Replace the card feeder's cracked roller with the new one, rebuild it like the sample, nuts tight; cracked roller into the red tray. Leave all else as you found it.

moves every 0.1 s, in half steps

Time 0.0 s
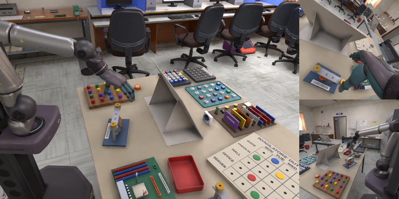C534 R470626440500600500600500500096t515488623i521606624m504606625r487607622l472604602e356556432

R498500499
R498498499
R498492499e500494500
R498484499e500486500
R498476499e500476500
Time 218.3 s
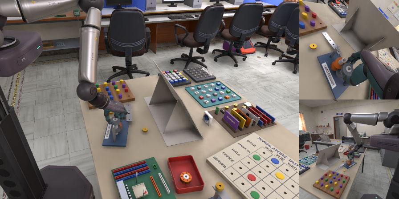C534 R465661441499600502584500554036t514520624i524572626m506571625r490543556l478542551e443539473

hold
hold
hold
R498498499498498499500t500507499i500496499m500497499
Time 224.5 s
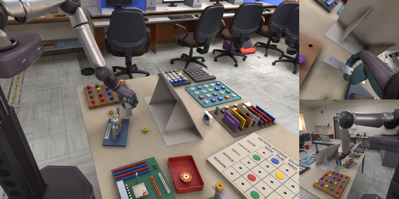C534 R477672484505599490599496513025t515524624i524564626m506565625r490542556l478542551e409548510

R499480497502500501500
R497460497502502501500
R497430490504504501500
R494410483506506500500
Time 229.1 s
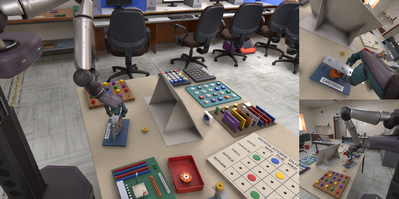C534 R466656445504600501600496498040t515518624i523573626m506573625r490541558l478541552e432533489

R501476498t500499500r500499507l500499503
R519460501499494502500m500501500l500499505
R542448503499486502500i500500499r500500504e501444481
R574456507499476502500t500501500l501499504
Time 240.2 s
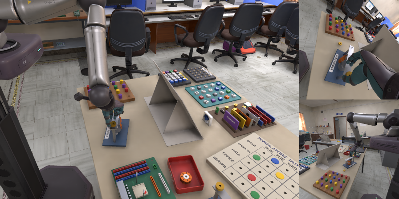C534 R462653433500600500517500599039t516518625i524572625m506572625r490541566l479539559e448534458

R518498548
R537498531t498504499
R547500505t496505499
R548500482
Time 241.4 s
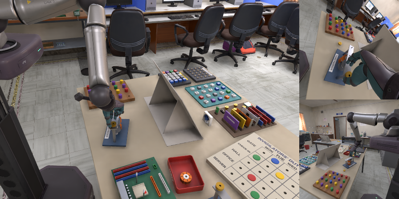C534 R462653433500600500517500599044t513513625i524572625m506572625r490541566l479539559e449534457

R515498546t506507500
R537498533t503510499
R548498508t499510499
R547498484t495508499
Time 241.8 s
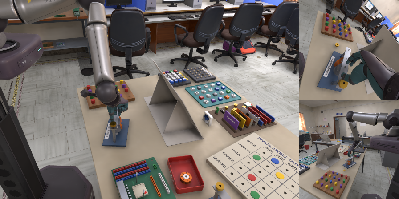C534 R467653438500600500517500599032t522525624i524572625m506572625r490541566l479539559e447533460

R530500460t493503499
R508500450t493498500e512518473
R482500452t494494501
R462500464t496490502
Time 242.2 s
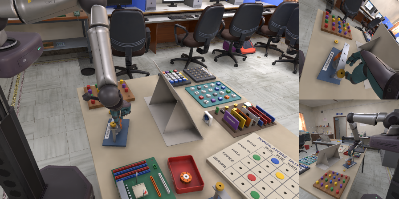C534 R469653431500600500516500599026t511531622i524572625m506572625r490541566l479539559e449534457

R449502489t500488502
R446502512t505488502
R463502535t509494501
R488500549t510501501
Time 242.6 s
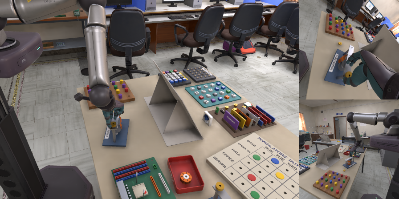C534 R462653433500600500517500599044t513513625i524572625m506572625r490541566l479539559e449534457

R517500545t507506500
R537498531t503507500
R547498507t499509499
R547498484t494507499
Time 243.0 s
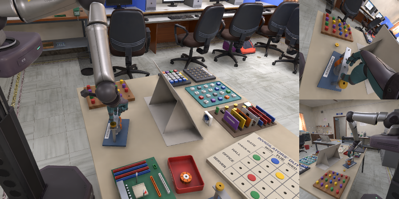C534 R467653438500600500517500599034t523523624i524572625m506572625r490541566l479539559e448533461

R533500457t491503500
R514500441t491498500
R482500440t493494501
R458500448t496491501e507510475
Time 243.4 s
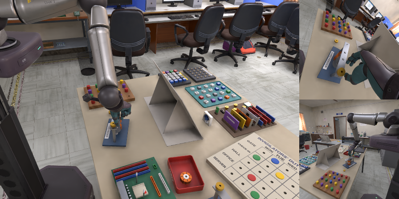C534 R469653430500600500517500599032t512525624i524572625m506572625r490541566l479539559e449535455

R457500467t499492501e504508491
Rt501496501e502506494
Rt503499500
Rt503501500
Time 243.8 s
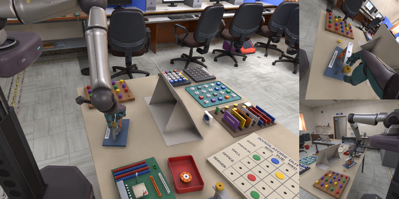C534 R465653427500600500517500599037t514520624i524572625m506572625r490541566l479539559e450535454

R498500499
Rt501501500
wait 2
R486500520
R474500539
R477498555
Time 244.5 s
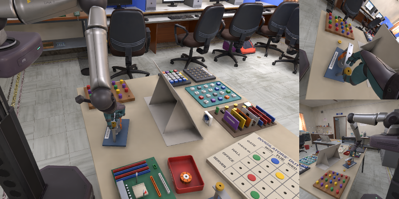C534 R463654430500600500517500599037t515520624i524572625m506572625r490541566l479539559e449535456

R492498555
R519498546t500504500
R537500531t498505500
R547498505t497505499
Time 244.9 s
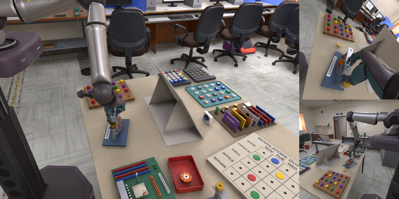C534 R464654438500600500517500599037t520520625i524572625m506572625r490541566l479539559e448533460

R548498482t494504499
R529500457t494500499
R507500447t495497500
R479500454t498495501e508514479
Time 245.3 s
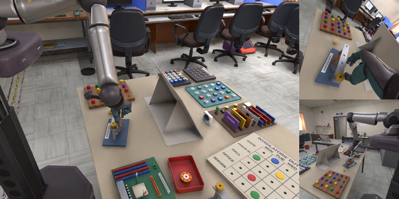C534 R470653434500600500517500599029t513528623i524572625m506572625r490541566l479539559e449534457

R460500465t500493501e504508489
R449500489t502492502
R448500513t506494501
R464500538t508499501
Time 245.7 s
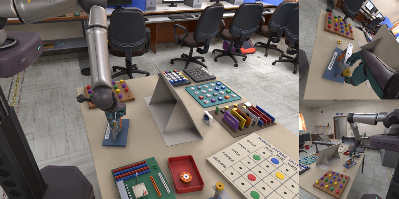C534 R464654430500600500517500599041t509516624i524572625m506572625r490541566l479539559e449534456

R488500549t508503500
R516498547t505506500
R539498532t502507500
R547498505t499505500
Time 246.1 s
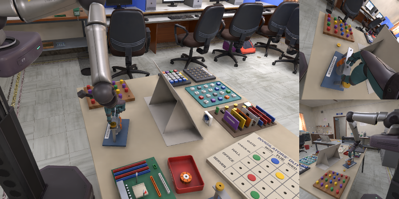C534 R464654438500600500517500599038t521519625i524572625m506572625r490541566l479539559e448533461

R546498481t495504499
R529500457t493501499
R507500447t493498500
R480500450t494494501
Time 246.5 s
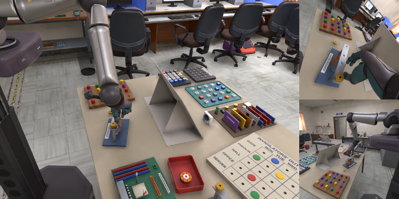C534 R471653434500600500517500599028t515529623i524572625m506572625r490541566l479539559e449534457

R458500463t497492501
R447500487t500491501
R446500512t505492501
R460500538t508497501e490494533
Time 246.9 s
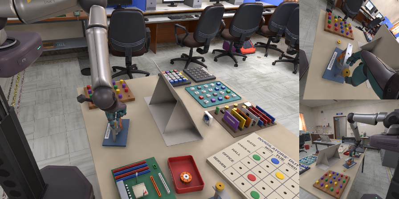C534 R464654430500600500517500599041t508516624i524572625m506572625r490541566l479539559e449534456

R481500555t508503501
R513500556t506507500
R541500545t503509500
R558500511t501507499
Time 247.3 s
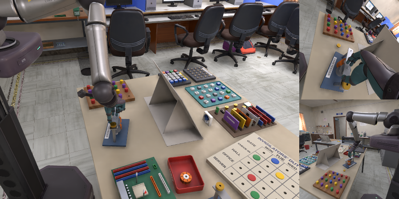C534 R465654439500600500517500599038t518519625i524572625m506572625r490541566l479539559e447533461

R559500475t498503500
R536498443
R507498430
R470498437t499500500
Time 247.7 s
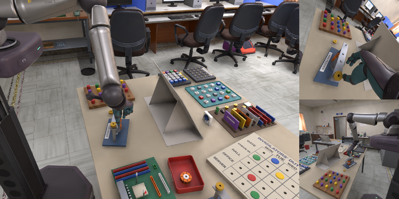C534 R472654433500600500516500599035t516522625i524572625m506572625r490541566l479539559e449535456

R447498452
R452500473
hold
hold
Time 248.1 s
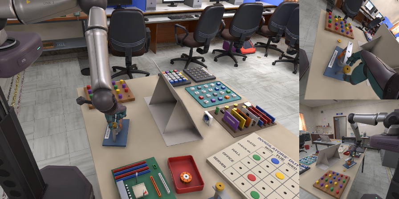C534 R465654427500600500517500599035t516522625i524572625m506572625r490541566l479539559e450535453

hold
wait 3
Rt499506500i500495500m500495500
R497500501
Rt500506500i500495500m500495500
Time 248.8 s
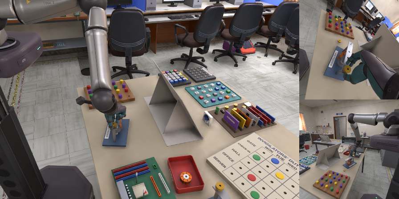C534 R465654427500600500517500599027t515526625i524569625m506568625r490541566l479539559e450535453

Rt500505500i500495500m500495500
Rt500500499i500495500m500495500
Ri500495500m500495500
R498500499500512500500i500497500m500500499
